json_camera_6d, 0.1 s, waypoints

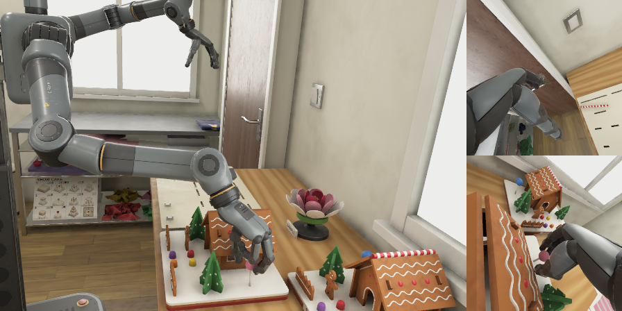R 34 224 782, -7 95 29, 86 21 -46, 31, tips 16 23 124, 26 71 125, 6 71 125, -13 40 67. L -121 -351 1421, -8 95 29, -88 7 -46, 96, tips 17 13 122, 29 -106 123, 6 -107 125, -18 -107 121. Base. Camera 513, 8 -95 -29
{"right": {"position": [0.034, 0.224, 0.782], "rotation": [0.503, -0.220, 0.836, 0.861, 0.209, -0.463], "gripper": 0.031, "thumb": [0.016, 0.023, 0.124], "index": [0.026, 0.071, 0.125], "middle": [0.006, 0.071, 0.125], "ring": [-0.013, 0.040, 0.067]}, "left": {"position": [-0.121, -0.351, 1.421], "rotation": [0.464, 0.290, -0.837, -0.883, 0.070, -0.465], "gripper": 0.096, "thumb": [0.017, 0.013, 0.122], "index": [0.029, -0.106, 0.123], "middle": [0.006, -0.107, 0.125], "ring": [-0.018, -0.107, 0.121]}, "base": [0.000, 0.000, 0.000]}

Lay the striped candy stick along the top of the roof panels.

{"right": {"position": [0.035, 0.224, 0.781], "rotation": [0.501, -0.217, 0.838, 0.863, 0.193, -0.466], "gripper": 0.034, "thumb": [0.016, 0.022, 0.124], "index": [0.026, 0.073, 0.125], "middle": [0.006, 0.073, 0.125], "ring": [-0.013, 0.040, 0.066]}, "left": {"position": [-0.121, -0.351, 1.420], "rotation": [0.464, 0.290, -0.837, -0.883, 0.070, -0.465], "gripper": 0.096, "thumb": [0.017, 0.013, 0.122], "index": [0.029, -0.106, 0.123], "middle": [0.006, -0.107, 0.125], "ring": [-0.018, -0.107, 0.121]}, "base": [0.000, 0.000, 0.001]}
